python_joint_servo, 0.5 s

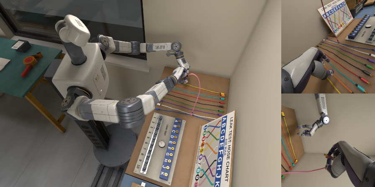R joints 116 16 -127 101 164 19 -101, 613 101 351, 78 24 -58, -12 96 24, 0, tips 15 38 102, 18 59 109, 6 46 62, -10 44 56, -22 42 51. L joints 33 41 -19 73 83 -74 -37, 594 308 127, -12 -26 -96, -74 66 -9, 17, tips 15 -25 125, 15 -69 126, 7 -44 74, -10 -40 66, -21 -39 59. Torso joints 850. Base. Camera 504 -634 1203, -14 57 -81, 99 13 -8
right.servo_j([2.020, 0.283, -2.218, 1.768, 2.869, 0.335, -1.758])
right.gripper.move(0.000)
right.move_thumb(0.015, 0.038, 0.102)
right.move_index(0.018, 0.059, 0.109)
right.move_middle(0.006, 0.046, 0.062)
right.move_ring(-0.010, 0.044, 0.056)
right.move_little(-0.022, 0.042, 0.051)
left.servo_j([0.580, 0.711, -0.337, 1.282, 1.441, -1.286, -0.643])
left.gripper.move(0.017)
left.move_thumb(0.015, -0.025, 0.125)
left.move_index(0.015, -0.069, 0.126)
left.move_middle(0.007, -0.044, 0.074)
left.move_ring(-0.010, -0.040, 0.066)
left.move_little(-0.021, -0.039, 0.059)
torso.move(0.850)
base.move(0.000, 0.000, 0.000)

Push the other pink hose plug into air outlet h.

right.servo_j([1.996, 0.191, -2.172, 1.589, 2.755, 0.196, -1.519])
right.move_thumb(0.018, 0.051, 0.096)
right.move_index(0.022, 0.041, 0.098)
right.move_middle(0.006, 0.046, 0.060)
right.move_ring(-0.010, 0.045, 0.054)
right.move_little(-0.022, 0.042, 0.050)
left.servo_j([0.881, 0.529, -0.437, 0.782, 1.372, -1.333, -0.702])
left.move_middle(0.007, -0.043, 0.074)
torso.move(0.851)
